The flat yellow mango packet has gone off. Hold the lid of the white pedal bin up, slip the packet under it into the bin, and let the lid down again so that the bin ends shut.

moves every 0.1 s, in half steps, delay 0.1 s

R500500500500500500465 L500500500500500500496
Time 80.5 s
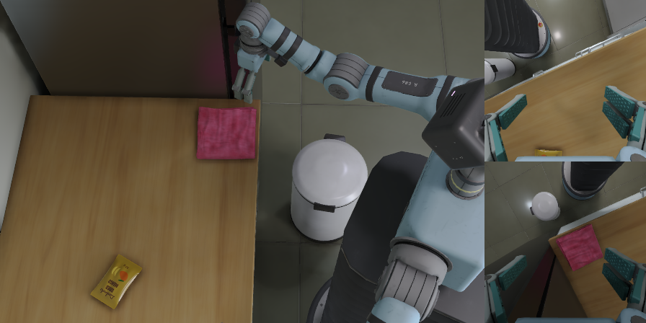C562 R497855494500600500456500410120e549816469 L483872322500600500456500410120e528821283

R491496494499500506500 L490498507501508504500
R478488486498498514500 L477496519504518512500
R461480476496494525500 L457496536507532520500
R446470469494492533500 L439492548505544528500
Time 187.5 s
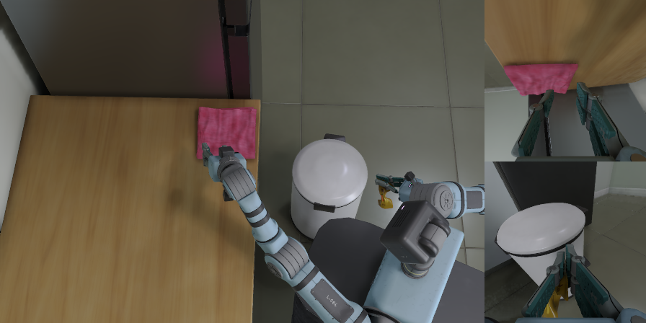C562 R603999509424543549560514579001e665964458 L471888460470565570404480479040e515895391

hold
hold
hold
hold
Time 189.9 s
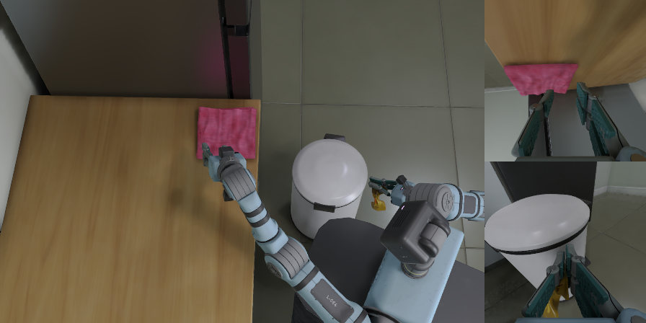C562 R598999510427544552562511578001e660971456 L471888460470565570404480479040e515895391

R490502502498498497500
R498494501499494496500
R500488500503492500500
R498482501508492504500
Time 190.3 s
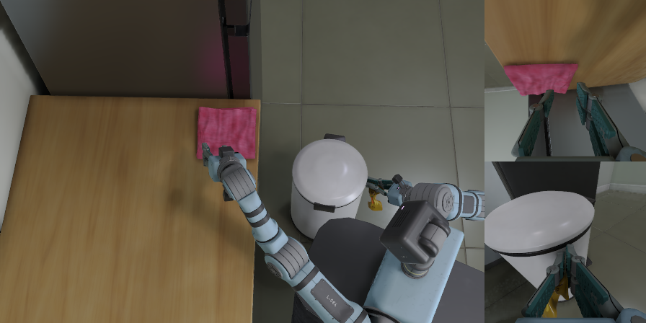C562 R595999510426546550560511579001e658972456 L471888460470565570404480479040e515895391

R498476504516488506500
R498470504524484510500
R493466500519492516500
R489464495509504523500
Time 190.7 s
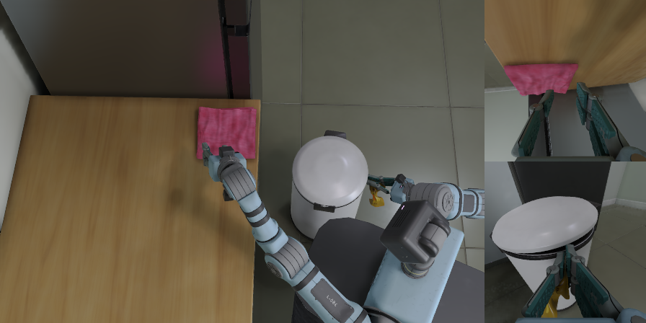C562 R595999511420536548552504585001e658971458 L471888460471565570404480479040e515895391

R486466490493520535500
R482470485482534544500
R481474484480542551500
R480476485476540553500
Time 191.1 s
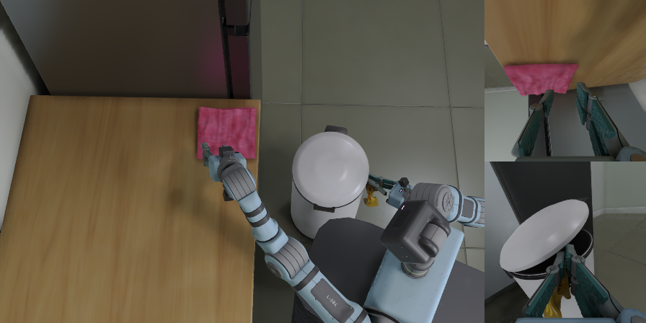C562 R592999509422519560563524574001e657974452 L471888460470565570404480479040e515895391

R481476484467530557500
R486476483462518564500
R486478483459516573500
R485480482463516573500
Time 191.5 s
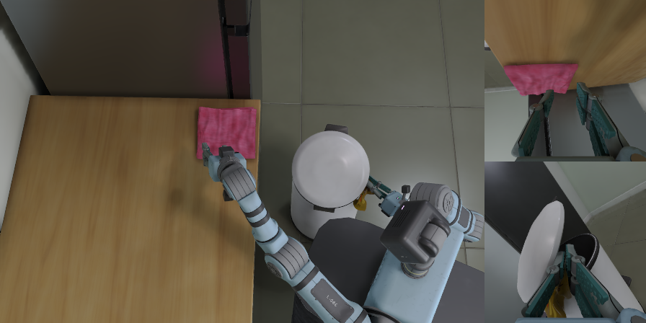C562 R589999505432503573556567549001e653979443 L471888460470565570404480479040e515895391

R486478483485510548500
R490474485512504516500
R492474486522500499500
R492478486524500495500
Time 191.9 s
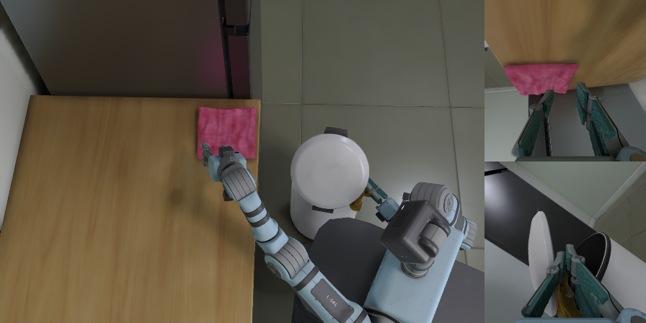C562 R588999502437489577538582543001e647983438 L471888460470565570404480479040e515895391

R493478483524500495500
R492478481522500497500
R492482481520500498500
R492484481520500498500
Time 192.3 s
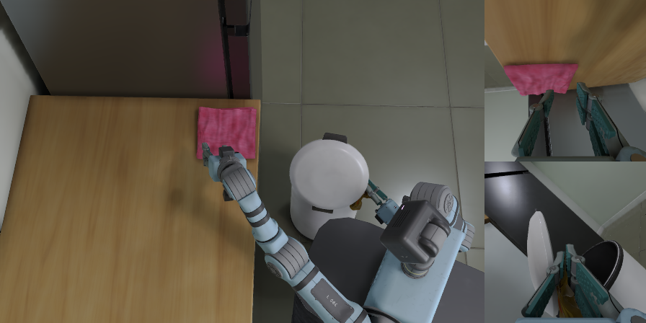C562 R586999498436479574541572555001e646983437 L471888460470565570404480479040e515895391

R493484483518500497500
R494488485515500497500
R495490486513500498500
R495492489512500499500
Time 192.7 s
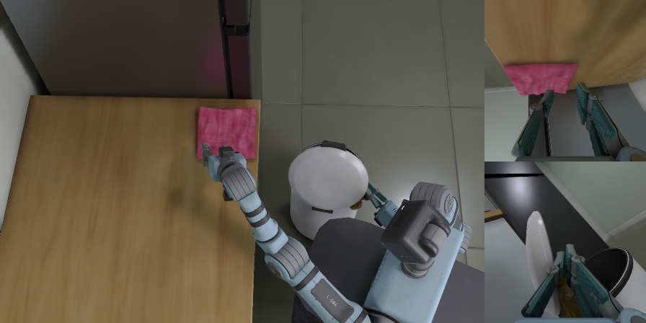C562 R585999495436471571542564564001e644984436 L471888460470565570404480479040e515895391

R495496493
hold
hold
hold
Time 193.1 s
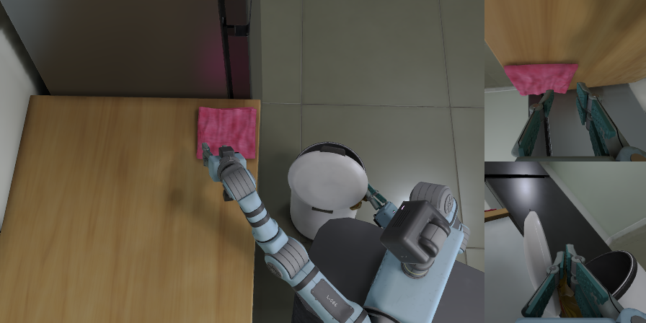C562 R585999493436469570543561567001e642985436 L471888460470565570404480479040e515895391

hold
hold
hold
hold
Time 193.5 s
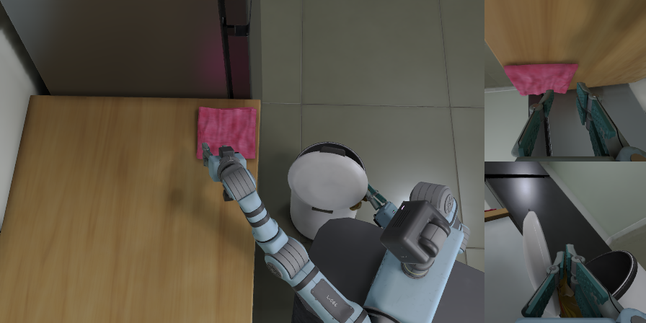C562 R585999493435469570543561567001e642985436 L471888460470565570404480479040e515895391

hold
hold
hold
hold
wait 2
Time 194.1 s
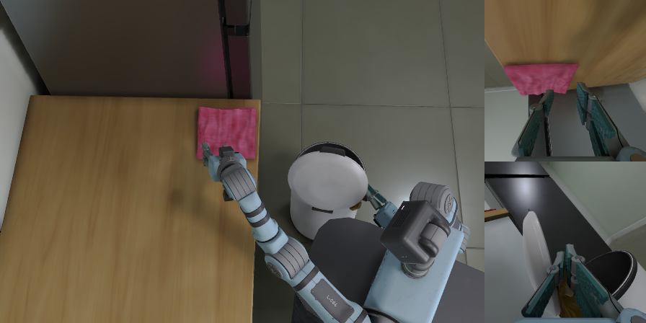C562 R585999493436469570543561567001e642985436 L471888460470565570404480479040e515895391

hold
hold
hold
hold
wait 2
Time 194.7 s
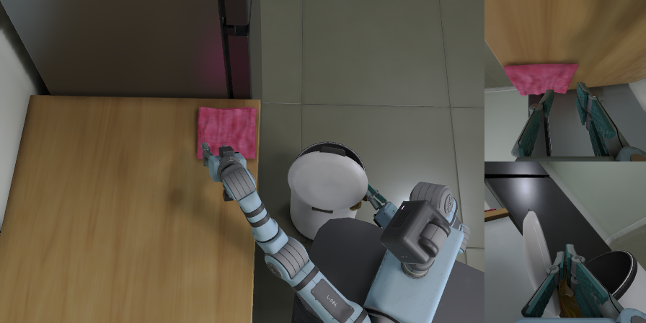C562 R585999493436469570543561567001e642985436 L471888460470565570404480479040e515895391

hold
hold
hold
hold
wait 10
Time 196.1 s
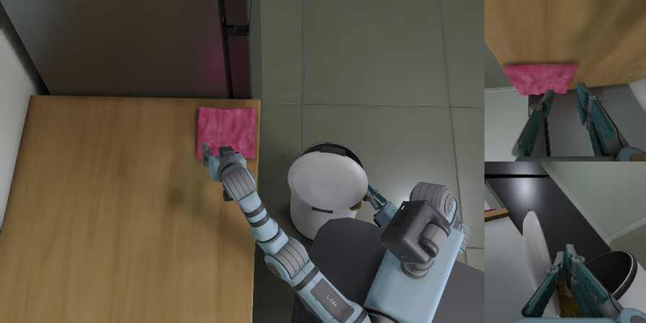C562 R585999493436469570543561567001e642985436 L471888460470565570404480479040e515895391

hold
hold
hold
hold
hold
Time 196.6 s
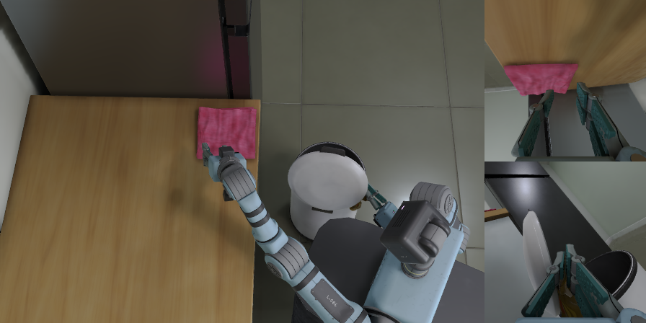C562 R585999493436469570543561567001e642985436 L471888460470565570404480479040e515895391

hold
hold
hold
hold
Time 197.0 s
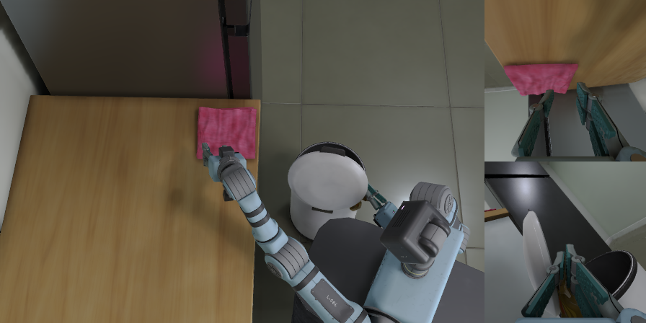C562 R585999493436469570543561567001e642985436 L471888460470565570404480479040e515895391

hold
hold
hold
hold
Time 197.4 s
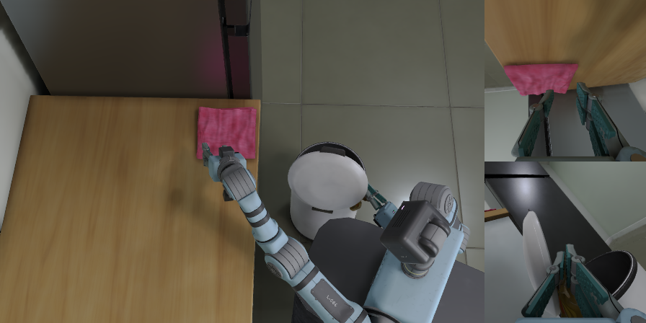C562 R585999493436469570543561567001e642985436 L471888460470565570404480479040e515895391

hold
hold
hold
hold
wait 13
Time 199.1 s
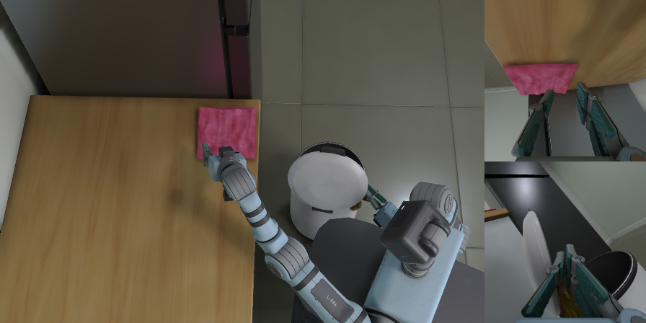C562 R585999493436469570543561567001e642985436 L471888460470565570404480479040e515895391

hold
hold
hold
hold
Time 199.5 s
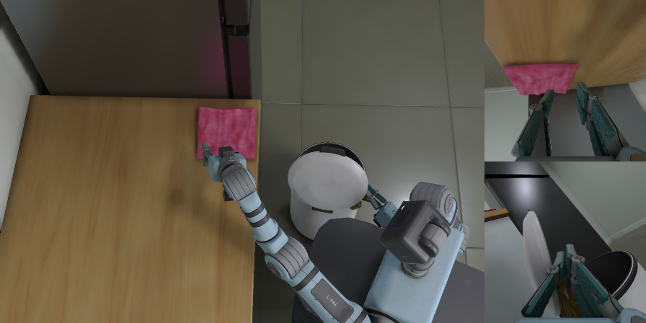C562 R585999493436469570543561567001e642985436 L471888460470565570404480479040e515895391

hold
hold
hold
hold
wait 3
